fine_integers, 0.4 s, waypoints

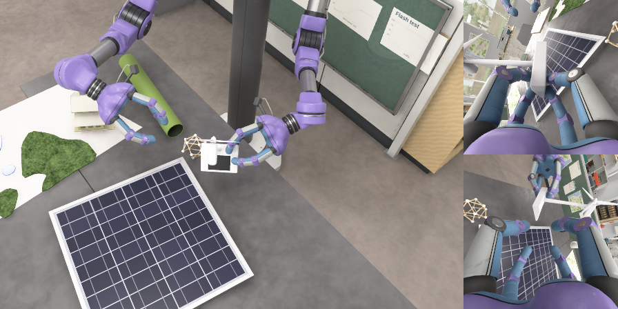R 734 -256 1043, 24 84 -49, 97 -18 18, 67, tips 0 -43 179, 43 0 179, 0 43 179, -43 0 179. L 752 -22 966, 45 -83 -34, -89 -39 -22, 26, tips 0 24 177, 31 -2 177, 3 -22 177, -20 2 176. Camera 1508 -20 1995, -59 -1 -80, -7 100 4
73420,-25600,104334,-17109,-15846,-11729,6716,0,-4343,17905,4329,-1,17896,-1,4333,17897,-4335,-1,17898,75183,-2170,96645,17772,-13640,14402,2575,0,2375,17680,3052,-198,17667,286,-2160,17660,-2043,234,17636

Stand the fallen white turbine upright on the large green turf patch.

75106,-17142,106755,-16428,-14586,-11204,6735,0,-4333,17914,4376,-1,17909,-1,4379,17910,-4382,-1,17911,75172,-2183,96656,17634,-13621,14399,1071,100,678,16684,754,1405,16364,-1013,40,16360,-44,-1351,16340
